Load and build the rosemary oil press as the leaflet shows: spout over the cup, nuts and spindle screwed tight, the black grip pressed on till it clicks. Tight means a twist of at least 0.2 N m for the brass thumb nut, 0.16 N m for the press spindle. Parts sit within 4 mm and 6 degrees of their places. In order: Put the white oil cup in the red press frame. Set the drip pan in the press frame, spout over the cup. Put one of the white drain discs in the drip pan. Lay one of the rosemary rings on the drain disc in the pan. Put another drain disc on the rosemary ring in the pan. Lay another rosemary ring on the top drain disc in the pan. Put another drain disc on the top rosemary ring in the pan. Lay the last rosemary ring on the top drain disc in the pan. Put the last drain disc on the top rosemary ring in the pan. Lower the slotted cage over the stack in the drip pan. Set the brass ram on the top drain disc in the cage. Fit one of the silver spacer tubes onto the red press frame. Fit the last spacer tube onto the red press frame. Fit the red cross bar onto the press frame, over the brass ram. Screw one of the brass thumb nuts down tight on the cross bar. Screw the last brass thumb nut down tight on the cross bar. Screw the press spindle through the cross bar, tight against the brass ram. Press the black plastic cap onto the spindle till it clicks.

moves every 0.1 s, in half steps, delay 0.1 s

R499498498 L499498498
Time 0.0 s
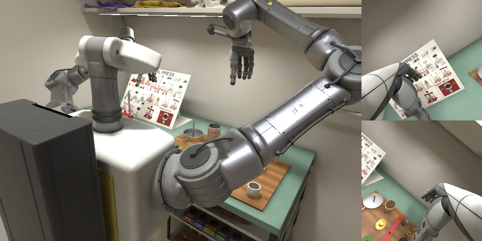C522 R552544463500600500552499586103t509490633i525612635m507613635r489613631e592523379 L461568538500600500448500415104t509510633i525388635m506387635r489387631e374565500

hold
R501500496
R501500496e503500501 L501498496e503500501
Re504496501 L501498496e500498500
Le498498501
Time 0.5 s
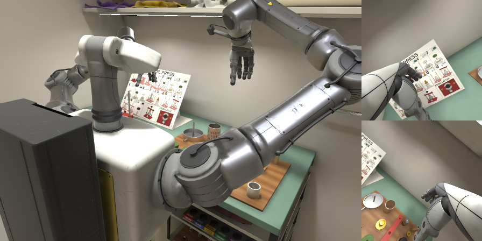C522 R552544463500600500552500586103t509490633i525612635m507613635r489613631e592522379 L461568537500600500448500415104t509510633i525388635m506387635r489387631e374565500

Re505494503 Le498494501
Re505494503 Le498492501
Re504490501 Le497492499
Re506490500 Le496492499
Re507488502 Le496490499
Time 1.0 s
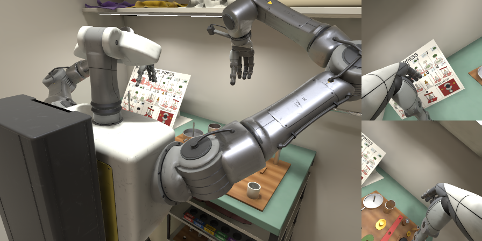C522 R552544463500600500552500586103t509490633i525612635m507613635r489613631e593520379 L461568538500600500448500415104t509510633i525388635m506387635r489387631e372563499

Re507486502 Le496488499
Re509484501 L499500498e495488497
Re509484501 L499500498e493486498
Re509482501 Le493484498
R501502497e509482501 Le495484497
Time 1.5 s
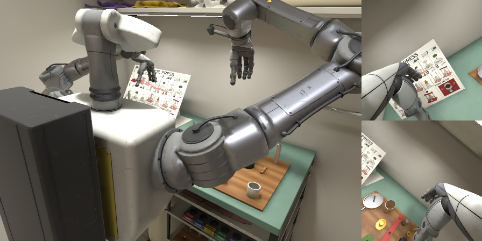C522 R552544462500600500552500586103t509490633i525612635m507613635r489613631e596515378 L461568538500600500448500415104t509510633i525388635m506387635r489387631e369558498

R501500497e509480501 Le495482497
Re509478501 Le495482497
Re507478502 Le495482497
Re507478502 Le495482497
Re508478504 Le495482497
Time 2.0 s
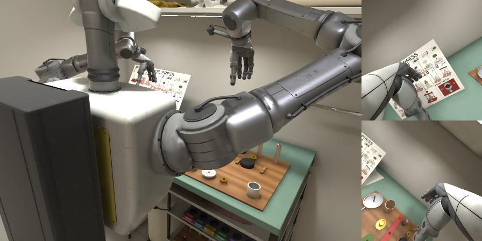C522 R552544463500600500552500586103t509490633i525612635m507613635r489613631e597509378 L461568538500600500448500415104t509510633i525388635m506387635r489387631e367554497

Re508476504 Le495480497
Re508478504 Le497480497
Re508478504 Le497482497
Re508478504 Le497482497
Re506478505 Le497482497
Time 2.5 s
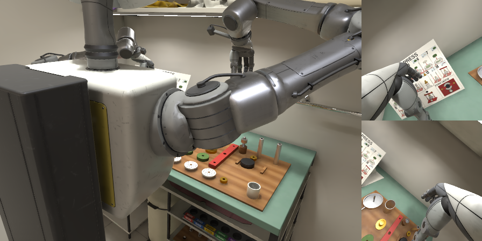C522 R552544463500600500552500586103t509490633i525612635m507613635r489613631e600501379 L461568538500600500448500415104t509510633i525388635m506387635r489387631e365547495

Re506480505 Le499482496
Re506480506 Le499484496
Re506478506 Le499482496
Re506478506 Le499482496
Re506478506 Le501482496
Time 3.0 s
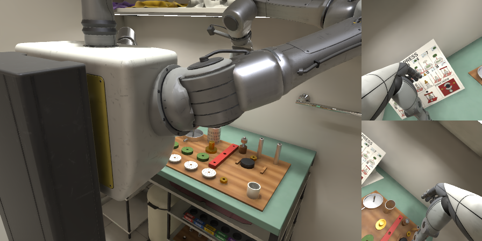C522 R552544463500600500552500586103t509490633i525612635m507613635r489613631e601495379 L461568538500600500448500415104t509510633i525388635m506387635r489387631e363541494

Re504476507 Le501482496
Re504478507 Le501482496
Re504480507 Le501482496
Re504480507 Le503482495
Re504480507 Le503484495
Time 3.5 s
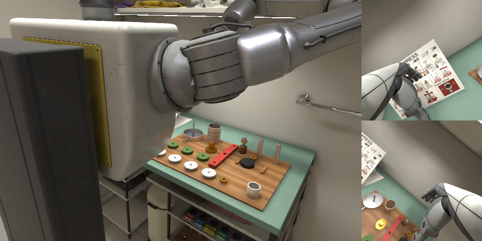C522 R552544463500600500552500586103t509490633i525612635m507613635r489613631e602490380 L461568538500600500448500415104t509510633i525388635m506387635r489387631e363537492

Re504480507 Le503484495
Re502482508 Le503484495
Re502482508 Le503484495
Re502484508 Le505486494
Re502482508 Le505484494
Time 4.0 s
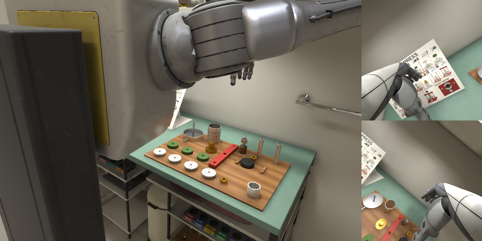C522 R552544463500600500552500586103t509490633i525612635m507613635r489613631e603483382 L461568538500600500448500415104t509510633i525388635m506387635r489387631e362531490

Re502482508 Le505482494
Re502484508 Le505486494
Re502488506 L501496496e505490496
R501498496e501490504 Le506490498
Re501492504 Le506490498
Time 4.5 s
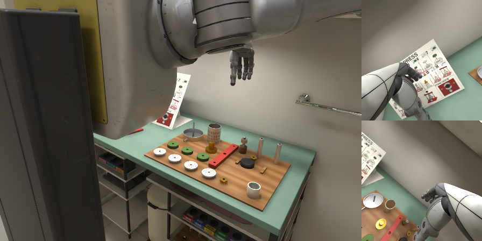C522 R552544463500600500552500586103t509490633i525612635m507613635r489613631e604479384 L461568537500600499448500415104t509510633i525388635m506387635r489387631e362527488

Re500492506 Le506492498
Re500494506 Le506494498
hold
Re499496504 Le504496501
hold
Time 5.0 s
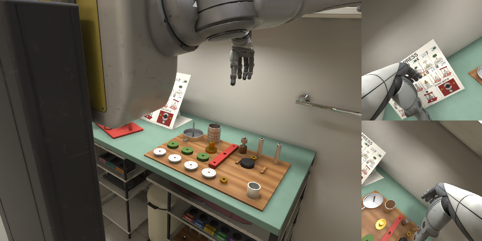C522 R552544463500600500552500586103t509490633i525612635m507613635r489613631e604477384 L461568537500600500448500415104t509510633i525388635m506387635r489387631e362525488

Re499496504 Le504496501
hold
hold
hold
hold
R516502478500504500500 L496502472500494500500
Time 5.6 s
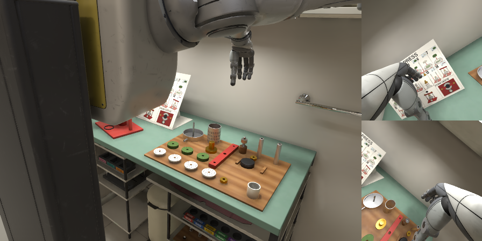C522 R552544463500600500552500586103t509490633i525612635m507613635r489613631e604476385 L461568537500600500448500415104t509510633i525388635m506387635r489387631e362524487

R533510456500508500500 L491508444500486500500
R549518435502512499500 L489514416500478500500
R559524421502514499500 L487518397501472502500
R566526415500514500500 L485522390501472502500
R568528414498516501500 L484526388501470502500
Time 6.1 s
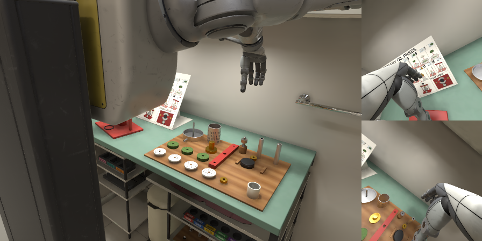C522 R563548449500600501559499581103t509490633i525612635m507613635r489613631e609477365 L458572519501600500463500407104t509510633i525388635m506387635r489387631e360533481

R568528414498516501500 L482528388498470501500
R563528418500516500500 L485526392498472501500e531592451
R552522432499512498500 L491520411501478502500e559650400
R542516445499510498500 L491514430499482503500e583676357
R536514453500508500500 L488516441497484503500e589650349
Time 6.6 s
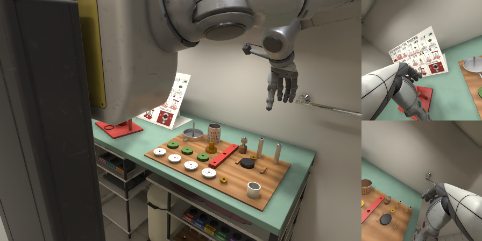C522 R579555429501600501569499572103t509490633i525612635m507613635r489613631e609475341 L454578493502600501486501401104t509510633i525388635m506387635r489387631e370564459

R537516451500510500500 L488516441499484504500e592616352
R549520437498512501500 L488518435501482504500e599594340
R560524423500514500500 L487516431501480502500e590568344
R566526415500516500500 L487514439501484502500e565538377
R563526413499516498500 L491510457499490503500e538518421
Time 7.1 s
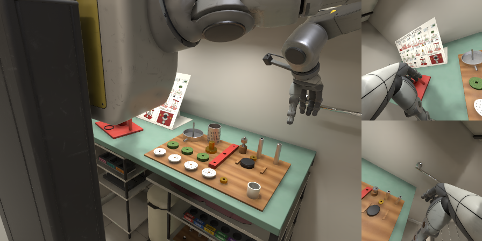C522 R593561412500600501576500565103t509490633i525612635m507613635r489613631e604470322 L452581477501600500503500400104t509510633i525388635m506387635r489387631e391586420

R563526418499516498500 L493506479499494503500e522506464
R563526420499516498500
R563526420500516500500
R564526417500516500500 L498500501
R563524418500516500500
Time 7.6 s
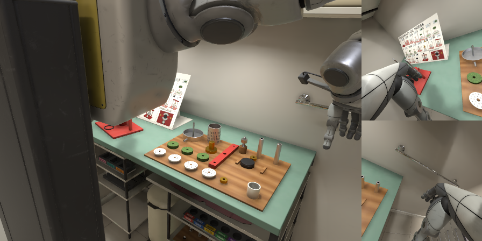C522 R610569390500600500585500553103t509490633i525612635m507613635r489613631e596464307 L451583473500600500506500400104t509510633i525388635m506387635r489387631e393587415

R557522422499516498500
R548520433499514498500
R540516446499510498500
R531512459500508500500
R522506470500506500500
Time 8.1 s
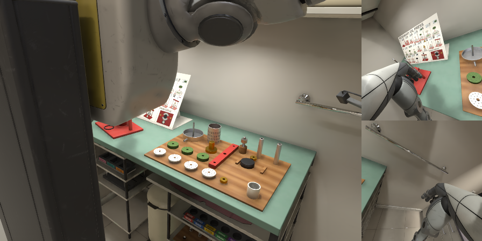C522 R625575372500600500591500542103t509490633i525612635m507613635r489613631e592461302 L451583473500600500506500400104t509510633i525388635m506387635r489387631e393587415

R509502482
hold
hold
hold
hold
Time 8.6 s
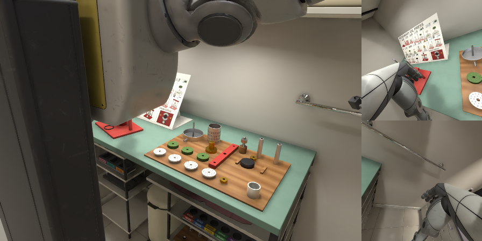C522 R627576369500600500591500541103t509490633i525612635m507613635r489613631e591461302 L451583473500600500506500400104t509510633i525388635m506387635r489387631e393587415

hold
R494496500 L496500499
hold
L496498499
hold
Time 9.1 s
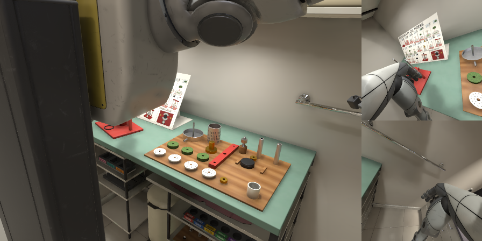C522 R627576369500600500591500541103t509490633i525612635m507613635r489613631e591461302 L451583473500600500506500400104t509510633i525388635m506387635r489387631e393587415

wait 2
R496498501
R489498504503504503500
R478502509509510510500
R467506514514516519500
R454508521518522526500
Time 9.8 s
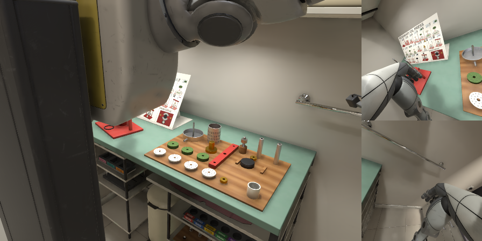C522 R625576370497600503593502537103t509490633i525612635m507613635r489613631e592461302 L451583473500600500506500400104t509510633i525388635m506387635r489387631e393587415

R446506527525528532500
R437504534529536541500
R433500542531544547500
R431494548535552552500
R432486557539560557500
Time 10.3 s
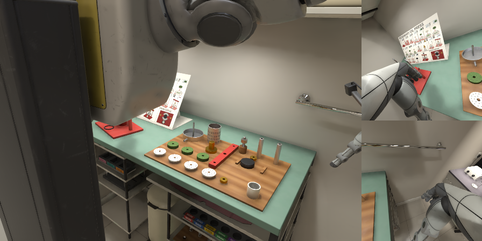C522 R608578381468588535595531509103t509490633i525612635m507613635r489613631e593463303 L451583473500600500506500400104t509510633i525388635m506387635r489387631e393587415

R437478561541570565500
R451470565540578569500
R468464564541586573500
R486462563542594575500
R509464556541602579500e509518503
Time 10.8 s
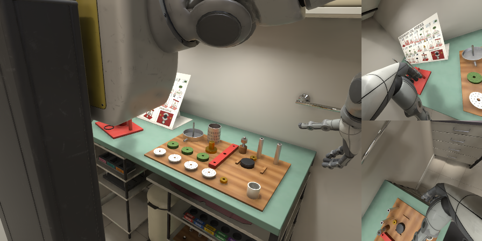C522 R596569400470543585550583475103t509490633i525612635m507613635r489613631e595466305 L451583473500600500506500400104t509510633i525388635m506387635r489387631e393587415

R529468546540608582500e509520501
R550476535538612582500e507530496 Le506502505
R562484525540614582500e508538493 Le499496498
R572496517542616583500e509550489
R584504516551628591500e510574491
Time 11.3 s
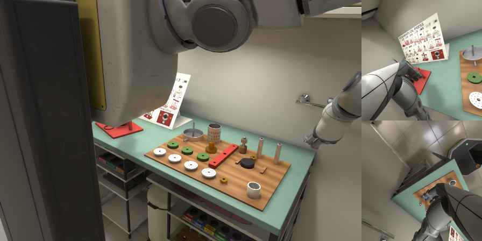C522 R610561411542515590465594501103t509490633i525612635m507613635r489613631e597473304 L451582473500600500506500400104t509510633i525388635m506387635r489387631e393587415

R581508517553620584500e508588485
R572502517554606573500e500604481
R567502507552596568500e492610475
R565506486551590562500e480610469 Le500500500
R562512462548586561500e470604463
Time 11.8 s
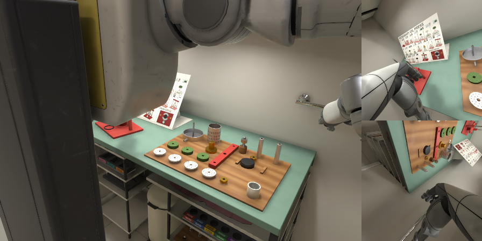C522 R634564412587540528457535583103t509490633i525612635m506613635r489613631e596498299 L451583473500600500506500400104t509510633i525388635m506387635r489387631e394588415

R560518436546586559500e457602457
R552526417541584557500e450596455
R545530402536582556500e444586455
R533534391533578553500e440574454
R523536386530572549500e436566455
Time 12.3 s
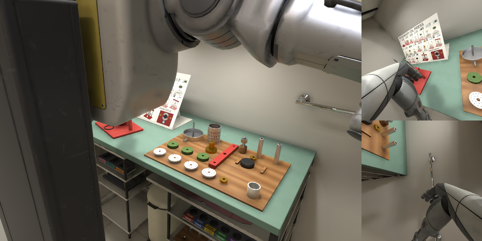C522 R646572393563577494517494598103t509490633i525612635m506613635r489613631e586516290 L451582473500600500506500400104t509510633i525388635m506387635r489387631e393587415

R513532385528568544500e436554457
R503528388525562540500e438544461
R497524394521556535500e441538466
R493520404518548532500e449528470
R489516418515542527500e454520474
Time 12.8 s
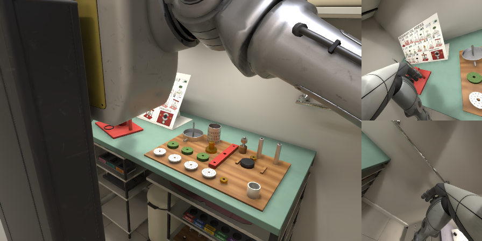C522 R648582362518598493575492565103t509490633i525612635m506613635r489613631e567530277 L451583473500600500506500400104t509510633i525388635m506387635r489387631e393587415

R489510432513534521500e462514478
R489506445509526516500e470510484
R490504461505518511500
R493500479502510506500
hold
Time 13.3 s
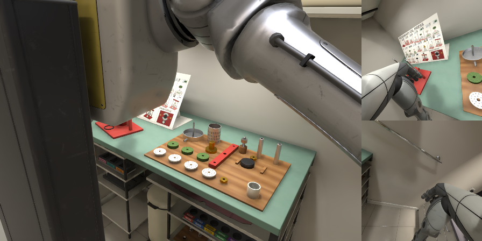C522 R645585348501600500589499545103t509490633i525612635m506613635r489613631e560533273 L451582473500600500506500400104t509510633i525388635m506387635r489387631e393587415

R497498497
R497498499
hold
hold
B500505501
B499515502
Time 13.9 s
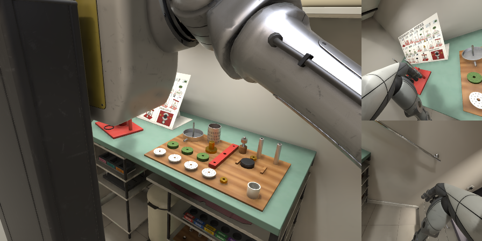C522 R645585347500600500590500544103t509490633i525612635m506613635r489613631e559533273 L451582473500600500506500400104t509510633i525388635m506387635r489387631e392587415

B497526504
B496536506
B496545508
B495553509
B494560510
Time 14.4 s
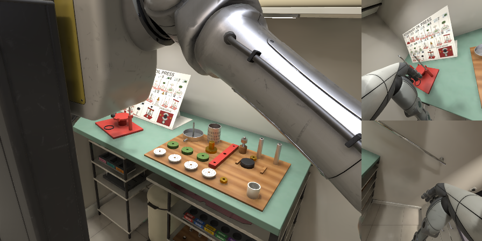C522 R629585359500600500589500546103t509490633i525612635m506613635r489613631e543533284 L432582481500600500508500400104t509510633i525388635m506387635r489387631e372587423

B494564510
B494567511
B493568511
B493568511
B494566511
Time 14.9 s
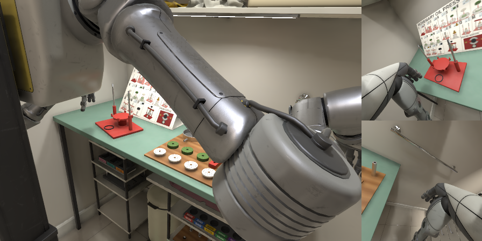C522 R601585379500600500587500549103t509490633i525612635m506613635r489613631e520533300 L400583494500600500512500401104t509510633i525388635m506387635r489387631e345587432

B495561510
B495555509
B495547508
L501498496 B496539506
B497529504
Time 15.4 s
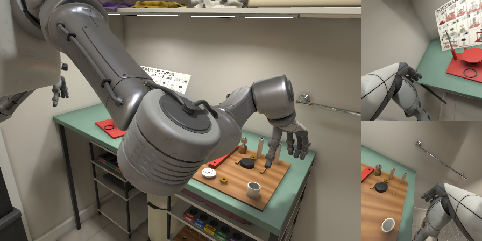C522 R570585399500600500585500552103t509490633i525612635m506613635r489613631e491533317 L364583506500600500515499401104t509510633i525388635m506387635r489387631e311587443

B499518503
B499508502
hold
hold
hold
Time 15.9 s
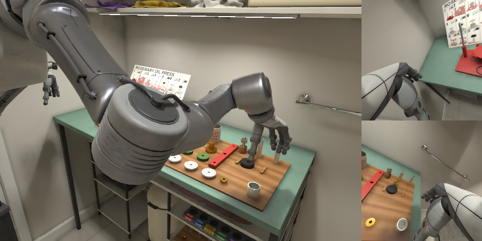C522 R563585402500600500585500553103t509490633i525612635m506613635r489613631e487533320 L357583508500600500516500401104t509510633i525388635m506387635r489387631e306587444

hold
hold
hold
hold
hold
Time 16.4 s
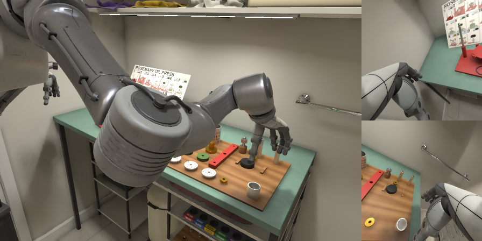C522 R564585402500600500585500553103t509490633i525612635m506613635r489613631e487533320 L358583508500600500516500401104t509510633i525388635m506387635r489387631e306587444

hold
hold
E492502
E468508
E435515
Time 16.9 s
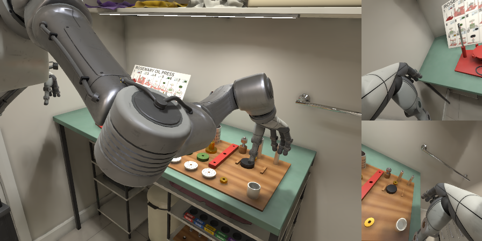C522 R564585402500600500585500553103t509490633i525612635m506613635r489613631e487533320 L358583508500600500516500401104t509510633i525388635m506387635r489387631e306587444

E405522
E390525
E395524
E420519
hold
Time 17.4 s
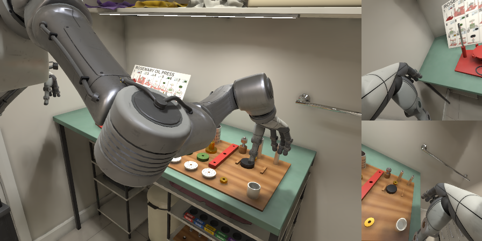C522 R564585402500600500585500553103t509490633i525612635m506613635r489613631e487533320 L358583508500600500516500401104t509510633i525388635m506387635r489387631e306587444

hold
hold
hold
hold
hold
hold
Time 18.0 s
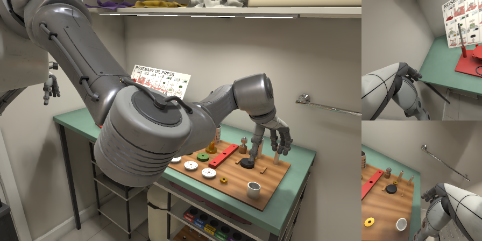C522 R564585402500600500585500553103t509490633i525612635m506613635r489613631e487533320 L358583508500600500516500401104t509510633i525388635m506387635r489387631e306587444

hold
Rr500493501
Rr499465497
Ri501500500r500435471
Rr500442448
Rr503469446
Rr501494468
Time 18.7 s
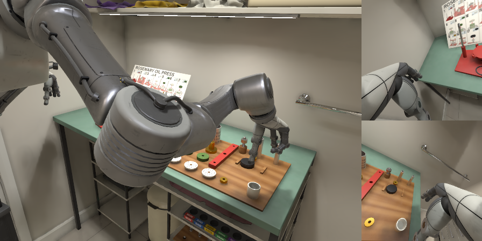C522 R564585402500600500585500553103t509490633i526612635m506613635r489544584e487533320 L358583508500600500516500401104t509510633i525388635m506387635r489387631e306587444

hold
Rr500500497
R497504500500504500500t501505501i500496501m500497500
R496518502500510500500t501508501i500493501m500493500
R494536503500518500500t502511500i500490500m500490500
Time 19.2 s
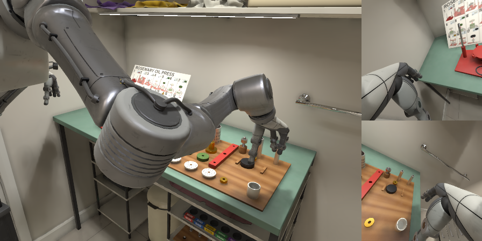C522 R564587402499600500587501550098t509495634i526608636m506610635r489544572e486535321 L358583508500600500516500401104t509510633i525388635m506387635r489387631e306587444

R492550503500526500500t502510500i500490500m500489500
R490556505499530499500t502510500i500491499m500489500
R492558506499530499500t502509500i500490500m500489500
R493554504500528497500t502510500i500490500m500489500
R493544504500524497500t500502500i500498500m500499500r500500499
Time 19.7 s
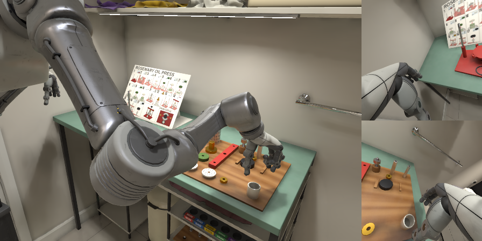C522 R563600403499600500596501528069t512509634i526594635m506594635r489544572e482548327 L358582508500600500516500401104t509510633i525388635m506387635r489387631e306587444

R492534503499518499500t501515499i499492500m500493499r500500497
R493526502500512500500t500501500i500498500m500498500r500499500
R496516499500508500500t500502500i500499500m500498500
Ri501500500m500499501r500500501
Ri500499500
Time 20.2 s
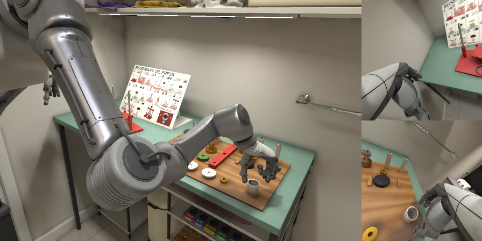C522 R562608404500600500599500515057t513515634i526588636m506589635r489543571e477557334 L358583508500600500516500401104t509510633i525388635m506387635r489387631e306587444

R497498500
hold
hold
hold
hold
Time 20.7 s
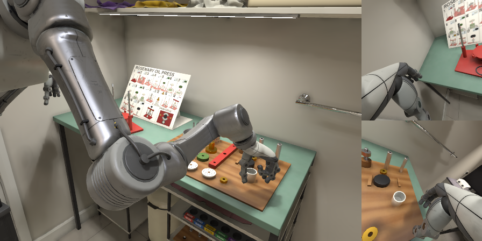C522 R562608404500600500599500515055t513515634i525587636m506587636r489544571e477557334 L358583508500600500516500401104t509510633i525388635m506387635r489387631e306587444

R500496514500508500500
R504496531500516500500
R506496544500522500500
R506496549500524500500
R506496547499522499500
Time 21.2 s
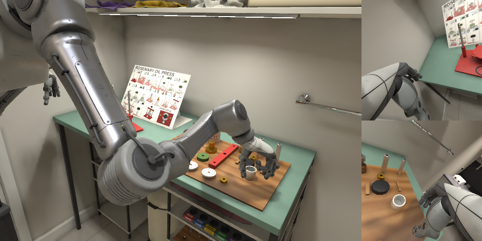C522 R563608412500600501600500501055t513515634i525587636m506587636r489544571e480563344 L358583508500600500516500401104t509510633i525388635m506387635r489387631e306587444

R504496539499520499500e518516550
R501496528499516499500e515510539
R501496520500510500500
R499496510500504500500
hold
